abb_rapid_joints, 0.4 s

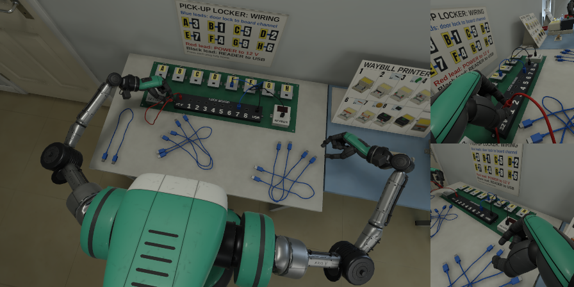R joints -2 73 35 88 121 -89 -11, 421 -435 221, -19 60 -78, 93 35 4, 11, tips 15 28 124, 15 66 125, 7 43 74, -10 40 66, -21 40 59. L joints 72 58 -60 83 128 -59 -34, 565 189 143, -16 -53 -83, -66 68 -30, 0, tips 15 -37 124, 16 -58 127, 7 -45 63, -10 -43 56, -22 -42 51. Torso joints 208. Base. Camera 98 -89 1061, 31 6 -95, 17 -98 0
T_ROB_R: MoveAbsJ [-1.5,72.7,34.7,88.1,120.6,-88.9,-10.9], vmax, fine, tool0;
T_ROB_R: g_MoveTo 11.3;
T_ROB_R: Set_thumb [14.9,28.2,124.2];
T_ROB_R: Set_index [15.2,65.7,125.4];
T_ROB_R: Set_middle [6.7,43.4,74.1];
T_ROB_R: Set_ring [-9.7,40.1,65.9];
T_ROB_R: Set_little [-21.0,39.6,59.5];
T_ROB_L: MoveAbsJ [72.0,58.4,-60.3,82.7,128.3,-59.4,-34.0], vmax, fine, tool0;
T_ROB_L: g_MoveTo 0.0;
T_ROB_L: Set_thumb [15.0,-37.2,124.4];
T_ROB_L: Set_index [15.5,-58.5,126.6];
T_ROB_L: Set_middle [6.6,-45.5,63.1];
T_ROB_L: Set_ring [-10.3,-42.9,55.7];
T_ROB_L: Set_little [-21.9,-41.8,50.6];
Set_torso [208.3];
Set_base [0.0,0.0,0.0];

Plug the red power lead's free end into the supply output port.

T_ROB_R: MoveAbsJ [-1.5,72.6,34.8,88.2,120.5,-89.0,-10.9], vmax, fine, tool0;
T_ROB_R: g_MoveTo 11.6;
T_ROB_R: Set_thumb [15.0,28.1,124.2];
T_ROB_R: Set_index [15.2,65.5,125.3];
T_ROB_R: Set_middle [6.6,43.7,73.7];
T_ROB_R: Set_ring [-9.8,40.2,66.0];
T_ROB_R: Set_little [-21.1,39.5,59.1];
T_ROB_L: MoveAbsJ [70.6,62.8,-62.8,79.9,131.8,-49.4,-16.2], vmax, fine, tool0;
T_ROB_L: Set_thumb [16.1,-48.8,120.6];
T_ROB_L: Set_index [17.9,-42.9,121.1];
T_ROB_L: Set_middle [6.6,-44.6,63.6];
T_ROB_L: Set_ring [-10.5,-43.2,55.6];
T_ROB_L: Set_little [-21.5,-41.8,50.5];
Set_base [0.0,0.1,0.0];
